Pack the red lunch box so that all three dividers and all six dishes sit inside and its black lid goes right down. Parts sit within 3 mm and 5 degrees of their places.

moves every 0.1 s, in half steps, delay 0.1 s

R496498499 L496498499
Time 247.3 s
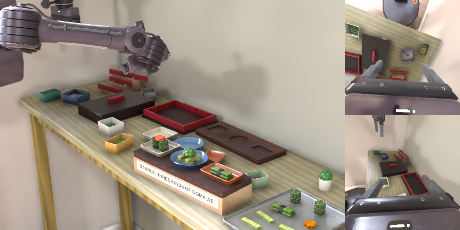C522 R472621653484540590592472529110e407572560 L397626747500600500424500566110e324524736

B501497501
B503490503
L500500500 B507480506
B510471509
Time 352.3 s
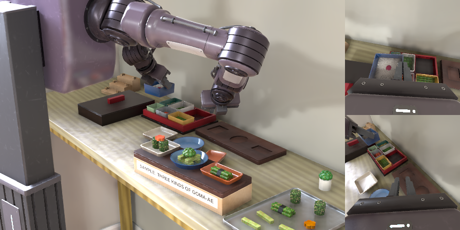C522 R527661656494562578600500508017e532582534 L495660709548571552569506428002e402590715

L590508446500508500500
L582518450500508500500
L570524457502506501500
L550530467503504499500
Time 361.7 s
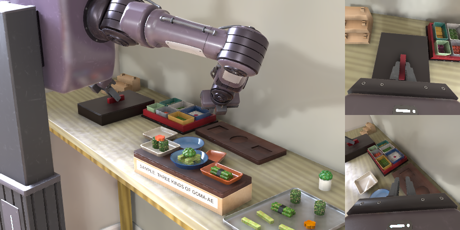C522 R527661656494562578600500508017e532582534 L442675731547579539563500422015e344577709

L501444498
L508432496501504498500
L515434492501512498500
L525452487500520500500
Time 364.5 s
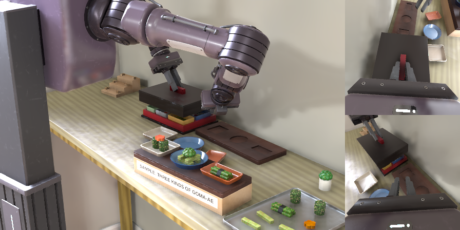C522 R527661655493562578600500508017e532582534 L499662706540579454424500435015e404570717

L496514499
L496506501500500500500
hold
hold
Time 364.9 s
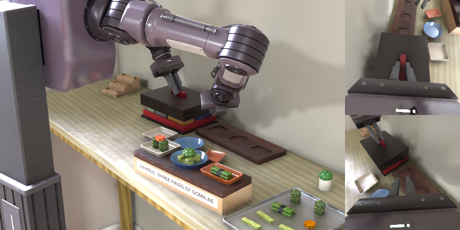C522 R527661655494562578600500508017e532582534 L499664706539579454423500436015e405572716

hold
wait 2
L494496500
hold
hold
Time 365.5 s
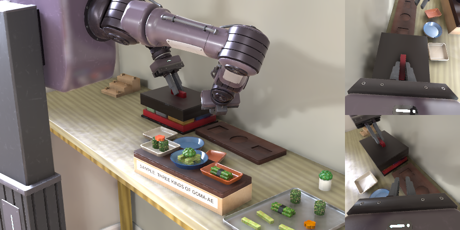C522 R527661655494562578600500508017e532582534 L499664706539579454423500436015e405572717

hold
L496502499
L496508499499500497500
L496514499
L496518499
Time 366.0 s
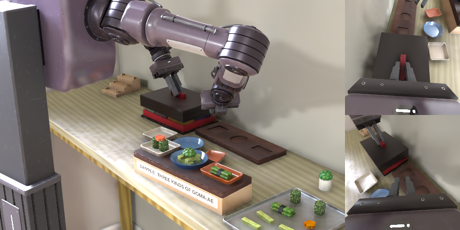C522 R527661655494562578600500508017e532582534 L499666706540579453423501436015e405573717

L496518499
L496512499
L496508499
L496504499
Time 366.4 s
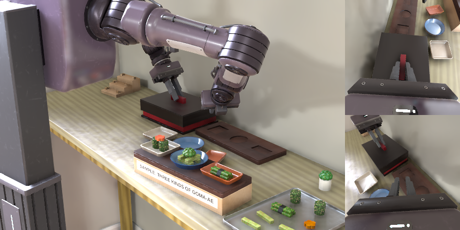C522 R527661656493562578600500508017e532582534 L499670706540579453423501436015e406575716

hold
L497498501
hold
hold
L496502499
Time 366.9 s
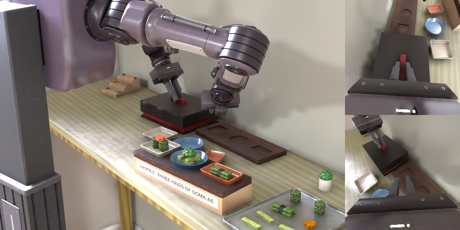C522 R527661655494562578600500508017e532582534 L499670706540579453423501436015e406575716

L496508499
L496512499
L497514501
L496512499
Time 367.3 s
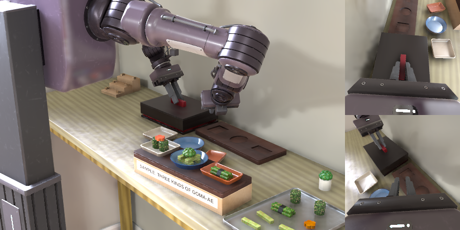C522 R527661655494562578600500508017e532582534 L499673706540579453423501436015e406577716

L496506499
hold
hold
L496500499501500498519
hold
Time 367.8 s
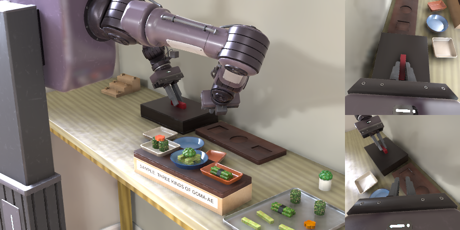C522 R527661655494562578600500508017e532582534 L499674706540579453423500436015e407578715

hold
hold
hold
L498498499
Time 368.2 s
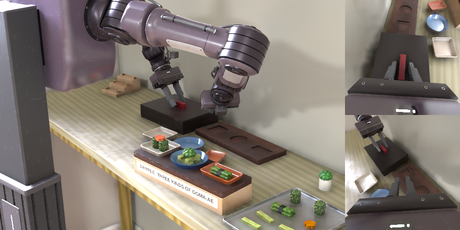C522 R527661655493562578600500508017e532582534 L499674706540579453423501436034e407578716

hold
L496492501
L492484504
L489470509
L485458514
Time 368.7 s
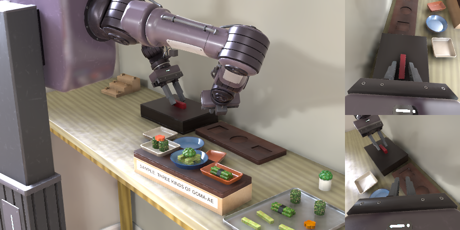C522 R527661655493562578600500508017e532582534 L498671707540579453423501436034e405576716

L479444521
L475434526
L472424529
L470420530
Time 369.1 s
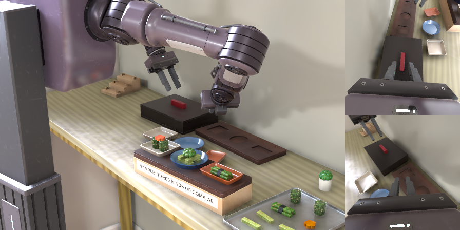C522 R527661655493562578600500508017e532582534 L494659712541579454424501435034e400570718

L472426529
L476438524
L483456516
L489472509
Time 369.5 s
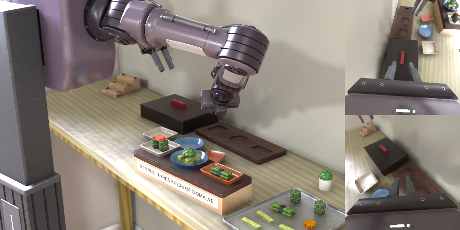C522 R527661655494562578600500508017e532582534 L489643719541579454424501435034e393560718

L493488502
L496496501
hold
hold
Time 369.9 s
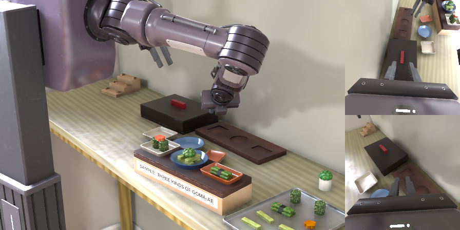C522 R527661656494562578600500508017e532582534 L488642719540579453423501436034e392559718

hold
hold
hold
hold
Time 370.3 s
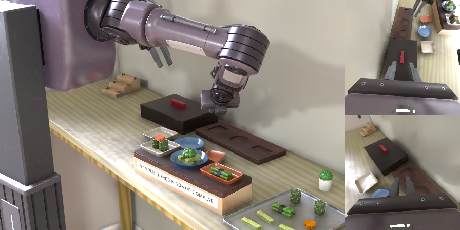C522 R527661656494562578600500508017e532582534 L488642719540579453423501436034e392559718

hold
hold
hold
hold
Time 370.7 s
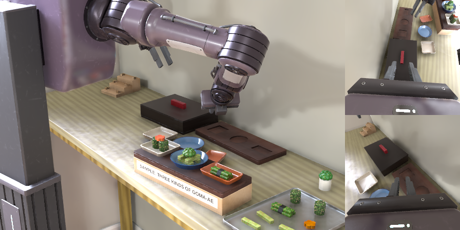C522 R527661656494562578600500508017e532582534 L488642719540579453423501436034e392559718

done
